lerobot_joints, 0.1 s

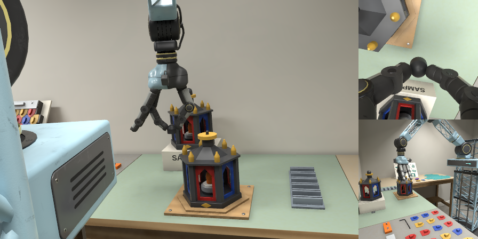R joints 24 45 23 94 -21 45 -83, 776 -93 213, 2 2 -100, -1 100 2, 18, tips 0 -21 176, 30 105 172, 0 20 177, -30 104 173. Torso joints 676. Camera -205 -253 423, 97 13 -20, 12 -99 -8
{"j1.pos": 23.8, "j2.pos": 44.8, "j3.pos": 22.8, "j4.pos": 93.9, "j5.pos": -20.8, "j6.pos": 44.7, "j7.pos": -82.7, "grip.pos": 12, "thumb_x.pos": 0.0, "thumb_y.pos": -21.3, "thumb_z.pos": 175.5, "index_x.pos": 30.3, "index_y.pos": 105.1, "index_z.pos": 172.1, "middle_x.pos": 0.0, "middle_y.pos": 20.3, "middle_z.pos": 177.4, "ring_x.pos": -30.3, "ring_y.pos": 104.0, "ring_z.pos": 172.9, "t1.pos": 676.4}

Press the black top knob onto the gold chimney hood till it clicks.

{"j1.pos": 25.8, "j2.pos": 41.2, "j3.pos": 20.6, "j4.pos": 97.2, "j5.pos": -18.0, "j6.pos": 44.3, "j7.pos": -76.9, "grip.pos": 3, "thumb_x.pos": 0.0, "thumb_y.pos": -12.5, "thumb_z.pos": 172.5, "index_x.pos": 30.3, "index_y.pos": 107.6, "index_z.pos": 170.3, "middle_x.pos": 0.0, "middle_y.pos": 8.1, "middle_z.pos": 173.3, "ring_x.pos": -30.3, "ring_y.pos": 108.1, "ring_z.pos": 170.0, "t1.pos": 676.3}
